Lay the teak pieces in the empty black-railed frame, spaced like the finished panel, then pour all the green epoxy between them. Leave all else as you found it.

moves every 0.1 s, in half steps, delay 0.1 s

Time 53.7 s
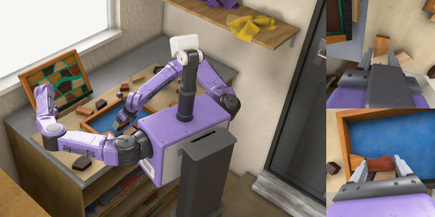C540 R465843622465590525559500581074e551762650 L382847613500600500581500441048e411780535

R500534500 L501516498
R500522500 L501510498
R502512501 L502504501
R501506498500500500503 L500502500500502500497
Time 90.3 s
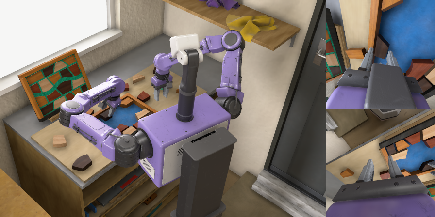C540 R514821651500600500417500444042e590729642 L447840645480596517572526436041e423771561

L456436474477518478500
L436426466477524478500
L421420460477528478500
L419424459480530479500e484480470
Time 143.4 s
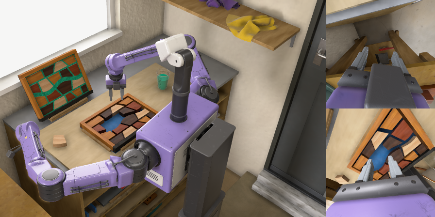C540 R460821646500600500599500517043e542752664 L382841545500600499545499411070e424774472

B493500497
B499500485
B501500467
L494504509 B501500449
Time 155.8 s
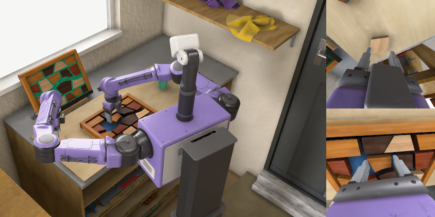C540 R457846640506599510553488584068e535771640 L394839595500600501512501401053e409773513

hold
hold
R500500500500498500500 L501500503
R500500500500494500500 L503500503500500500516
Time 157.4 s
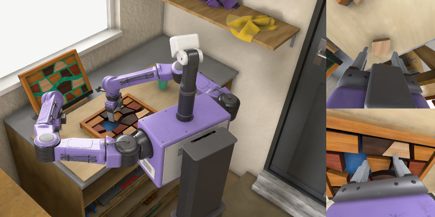C540 R457846643504599511535488593068e536772642 L395841597500600501511501401069e409774515

R499478497
R499468497
R503452503499508504500e512480509
R511436511499522508512
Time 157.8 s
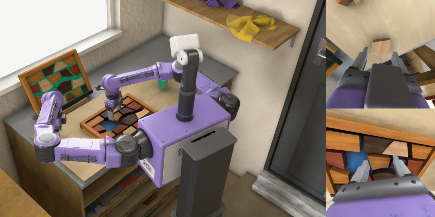C540 R457842643504599511535488593068e537770642 L395841597500600501511501401069e409774515

R523422522497546514500
R534414535494570521500
R543412543490592526500e580436538
R547412549486604529500e591438536
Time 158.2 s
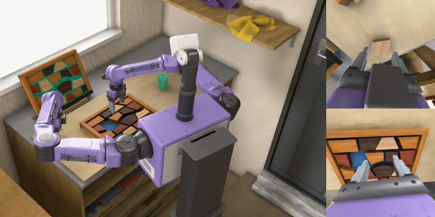C540 R461829647497600509564495577080e546761647 L395841597500600501511501401069e409773515

R550426552483610528500e594450533
R551446555478612528500
R551468555474612526500
R551484555471612525500
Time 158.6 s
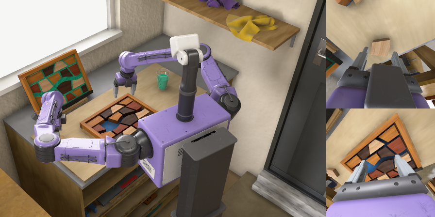C540 R470819656484599504596514526080e561753652 L395841597500600501511501401069e409774515

R552494553467612523500e587490519
R552498553463610522500e586498517
R541500542467590517500
R528500528479556509500
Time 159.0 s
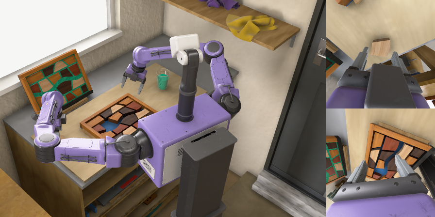C540 R478818664472596499590525464080e575752655 L395841597500600501511501401069e409774515

hold
hold
R498500499
hold
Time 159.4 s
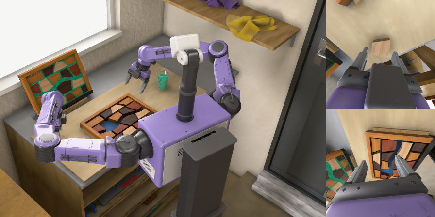C540 R479818666471596498585525453080e577752655 L395841597500600501511501401069e409774515

hold
R503500503497504501500
R517498517486532507500 L500500500498500499500
R532498534471566512500
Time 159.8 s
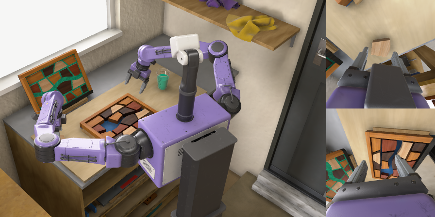C540 R479818666470595497583525450080e578752655 L395841597500600500511500401069e409774515

R546498546457592515500e567506505
R552498553451602515500e572508503 L502498501
R554496554445604513500e570512502
R551496555444602512500
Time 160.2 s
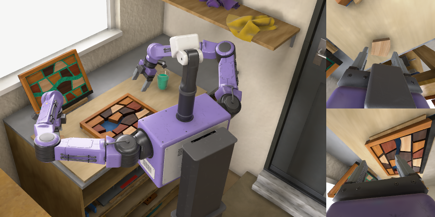C540 R487818674459591493544513411080e589753655 L395841597500600500511500401069e409774515

R550496554439600512500
R551498555437598512500
R553498556432598509500
R553496556431596507500
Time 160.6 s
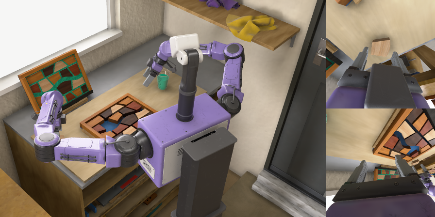C540 R495817683448585488490481402080e599754654 L395841597500600500511500401069e409773515

R551496555427592505500e545522494
R552496553425590505500e541522495
R554498554421588503500
R553496556419586502500
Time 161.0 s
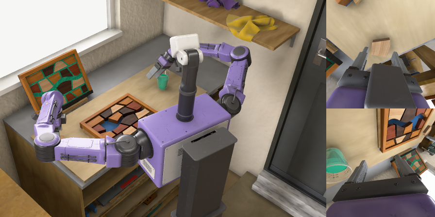C540 R504817691438577484448445435080e606758653 L395841597500600500511500401069e409774515

R553494556416582501500
R553494556414580500500
R551496555410578499500
R551496555408574498500
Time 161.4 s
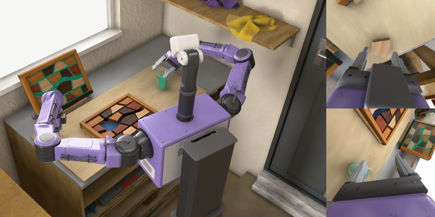C540 R512816700429568480432427495080e609760653 L395841597500600500511500401069e409774515

R554500554406572497500
R554508554405568497500
R553532556403566496500
R553558556401562495500
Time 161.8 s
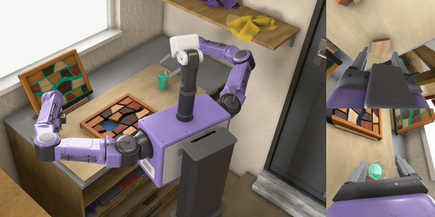C540 R521817709421557476441442556080e608763654 L395841597500600500511500401069e409774515

R551578555402558493500
R548584552406552493500
R541570542421542494500
R531554530439530495500
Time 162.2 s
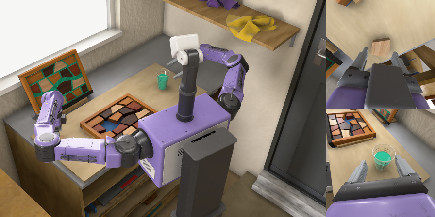C540 R529829717415546473462484591080e600773657 L395841597500600500511500401069e409774515

R519530518462518498500
hold
hold
R500502500
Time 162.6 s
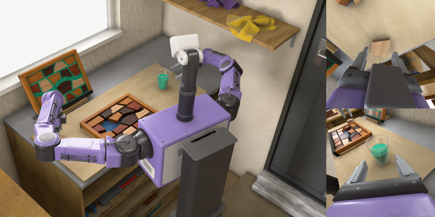C540 R531833719414542472470500595080e597779658 L395841597500600500511500401069e409774515

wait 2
L500512500
L500526500
L500538500
L500538500
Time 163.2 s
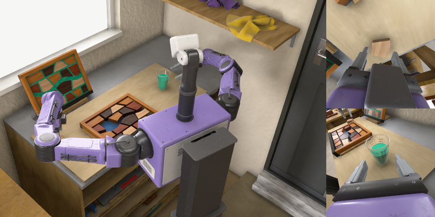C540 R531833719414542473470500595080e597779658 L395843597500600500511500401069e409774516

L500534500
L500526500
L500518500
hold
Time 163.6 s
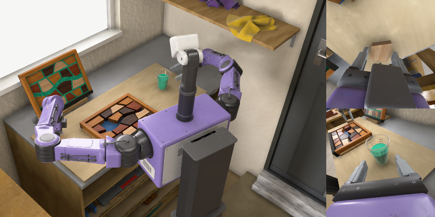C540 R531833719414542473470500595080e597779658 L395848597500600500511500401069e409776516

hold
L500502500500502500497
hold
L500500500500500500497
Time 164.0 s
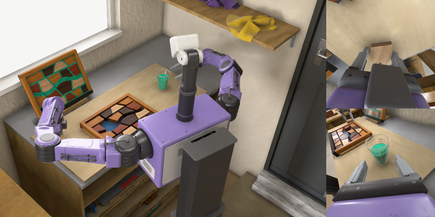C540 R531833719414542473470500595080e597779658 L395849597500600500511500401066e409776517

hold
L501500498500500500497
hold
L500500500500500500497
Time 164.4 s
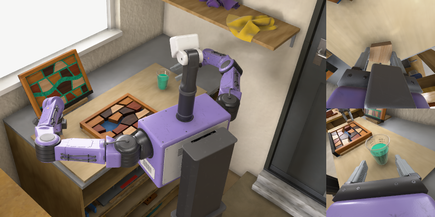C540 R531833719414542473470500595080e597779658 L395849597500600500511500401060e409776516

hold
L500498500
L500486500
L500470500
L500448500
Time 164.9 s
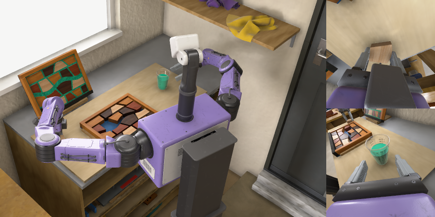C540 R531833719414542473470500595080e597779658 L395849597500600500511500401060e409775516

L504430501
L520428510500492500500
L543438521500484500500e501482509
L576460541500470500500e501484530
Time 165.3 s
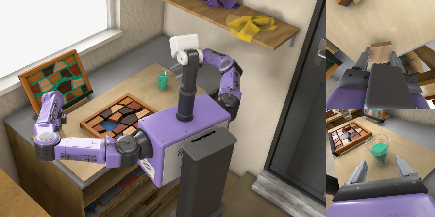C540 R531833719414542473470500595080e597779658 L396839598500600500513500401060e409772516

L606480557500460500500e502486550
L629492571499450502500e505478569
L644498577500446500500e510474584
L651500579500444500500e516472595
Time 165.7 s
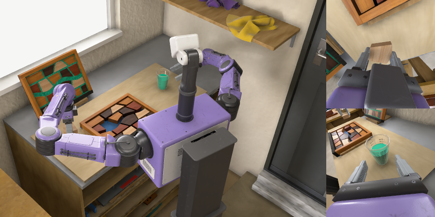C540 R531833719414542473470500595080e597779658 L413835607500600500534500406060e410769525

L651500579500442500500e523476604
L648500576500444500500
L639504572500446500500
L618514562501456498500
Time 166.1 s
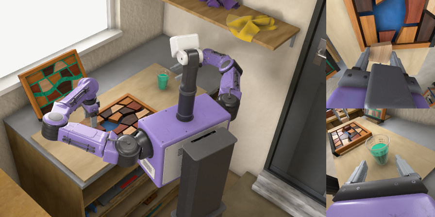C540 R531833719414542473470500595080e597779658 L437835619499600499561500421060e415764542

L589522548501466498500e532496571
L554522528501478498500
hold
hold
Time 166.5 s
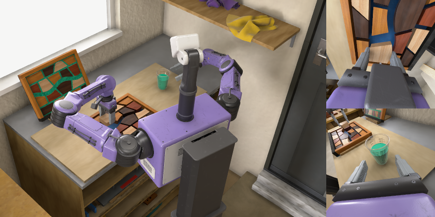C540 R531834719414542473470500595080e597779658 L451838626500600499575499434060e419764552

hold
hold
hold
L500516500
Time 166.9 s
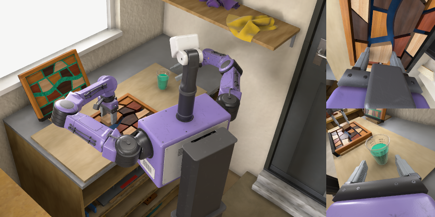C540 R531833719414542473470500595080e597779658 L451838626500600500576500435060e419764552

L500532500
L501544498
L501546498
L500538500
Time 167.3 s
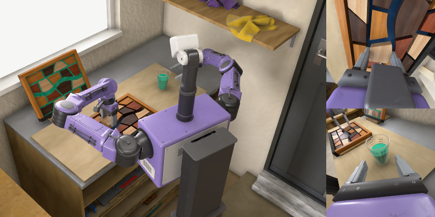C540 R531833719414542473470500595080e597779658 L451844626500600500576499435060e419766553

L500530500
L500520500
hold
hold
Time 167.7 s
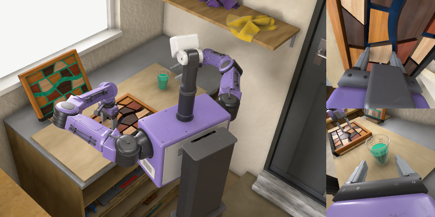C540 R531833719414542473470500595080e597779658 L451848626500600499576499434060e419768553

L500502500502500501503
Le497508497
L500500500
L501492498507500509500
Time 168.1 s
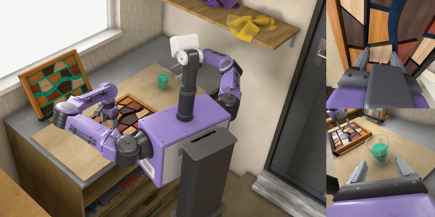C540 R531833719414542473470500595080e597779658 L451848627500600500576500434063e419769553

L501486498513500516500
L501484498514500519500
L500488500512500513500
L500494500507500509500
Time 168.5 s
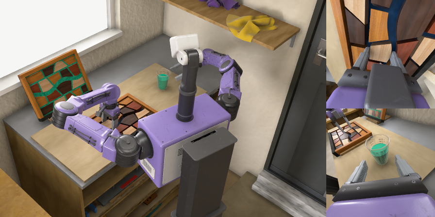C540 R531833719414542473470500595080e597779658 L452846626492599507575511435063e419766552

L497498501
L495500502
L493500506
L493500506
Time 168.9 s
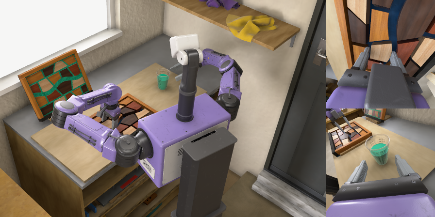C540 R531833719414542473470500595080e597779658 L451846627490599508575513435063e419765552

L493500506
L494500504
hold
L500492500
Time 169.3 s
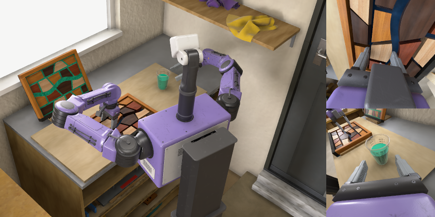C540 R531833719414542473470500595080e597779658 L450846628490599508575513435063e419766552

L503484499
L503474497498500495500
L502466494493502491500e497494492
L488464487490504487500
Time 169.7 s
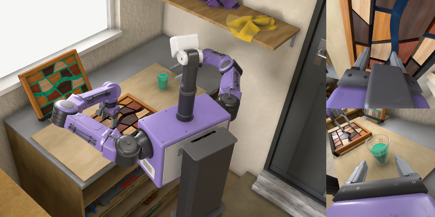C540 R531833719414542473470500595080e597779658 L450843627492599507575511435063e419764551

L469466475488506487500
L436476455489512489500
L408486438491518490500e466512422
L387490427494522493500e464518406
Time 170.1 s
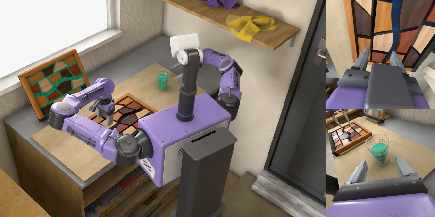C540 R531834719414542472470500595080e597779658 L443838622498600502572502430063e415764544

L378490422495524496500e468520401
L377484421498524499500e475516400
L381482425500524500500
L400482437500520500500
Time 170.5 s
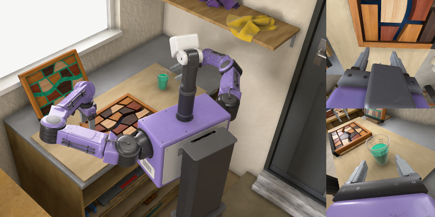C540 R531833719414542473470500595080e597779658 L423836610500600500562500421063e411767528

L422486452499514502500
L454492471499508502500
hold
hold
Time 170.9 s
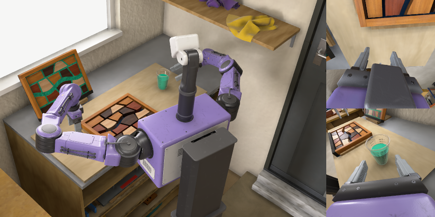C540 R531833719414542473470500595080e597779658 L413835604500600500556500417063e410768520

hold
hold
hold
R488506493
R473514487
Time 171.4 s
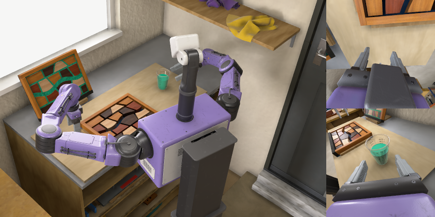C540 R531833719414542473470500595080e597779658 L413835603500600500556500417063e410768520

R454522482
R438526477
R430526475
R428522476
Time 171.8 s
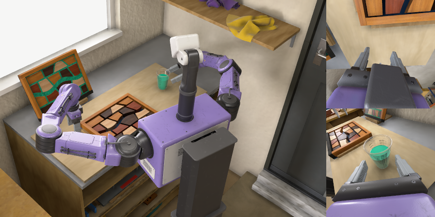C540 R522837716414542472470500595080e594779659 L413835604500600500556500417063e410768520

R437514479
R450508485
R466504489
R480502492
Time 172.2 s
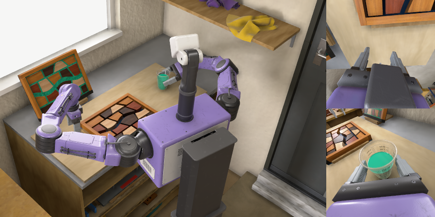C540 R513839713414542472470500595080e591779659 L413835604500600500556500417063e410768520

R491500496
R496500499
hold
R500500500500502500497
Re509504499
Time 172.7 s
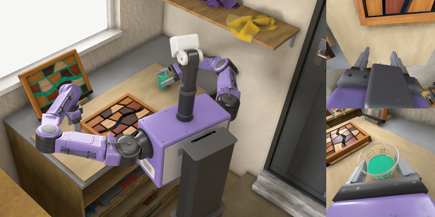C540 R512839713414542473470500595080e591779659 L413835604500600500556500417063e410768520

hold
R500500500500500500497
hold
R500498500500500500497
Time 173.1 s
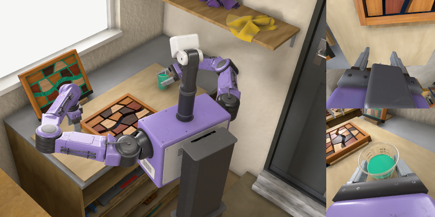C540 R512839713413542473470500596074e592779659 L413835604500600500556500417063e410768520

hold
R501500498500500500497
hold
hold
